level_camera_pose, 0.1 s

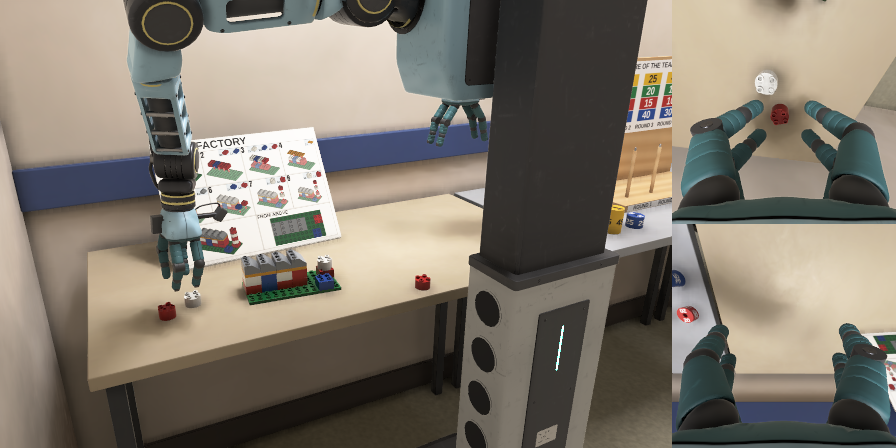R 293 253 1276, 0 100 0, -91 0 -42, 112, tips 19 -66 131, 19 66 131, -19 66 131, -19 -66 131. L -298 430 892, -7 100 -5, 56 0 -83, 42, tips 18 29 131, 19 -29 131, -19 -29 131, -19 29 131. Base. Camera 510, -1 35 94, 100 2 0
R573563569500600500409500458112t500500500i500500500m500500500r500500500 L425608473493600495556500417042t500500500i500500500m500500500r500500500 B500500500

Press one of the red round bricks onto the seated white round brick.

L418613468493600494568500427042t500501500
